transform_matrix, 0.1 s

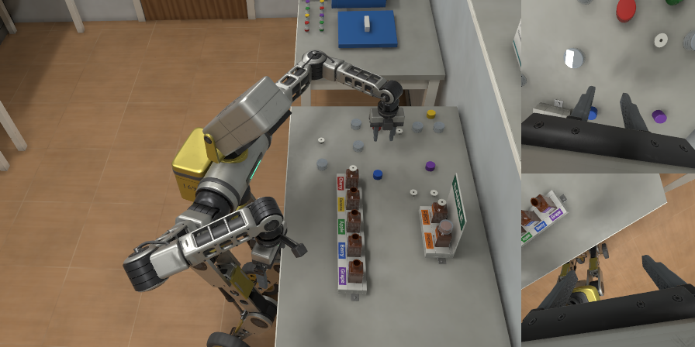R 281 -290 326, 0 0 -100, 0 -100 0, 110. L 403 440 91, -1 -1 -100, 94 35 -1, 44. Base. Camera 588 -893 1469, -30 58 -76, 92 37 -8
right matrix: 1.000 -0.001 0.001 0.281 -0.001 -1.000 0.001 -0.290 0.001 -0.001 -1.000 0.326; gripper: 0.110
left matrix: -0.348 0.937 -0.009 0.403 0.937 0.348 -0.007 0.440 -0.004 -0.011 -1.000 0.091; gripper: 0.044
base: 0.000 0.000 0.000

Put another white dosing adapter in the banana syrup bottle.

right matrix: 1.000 -0.001 0.001 0.281 -0.001 -1.000 0.000 -0.290 0.001 0.000 -1.000 0.326
left matrix: -0.347 0.938 -0.006 0.421 0.938 0.347 -0.002 0.495 0.000 -0.006 -1.000 0.076
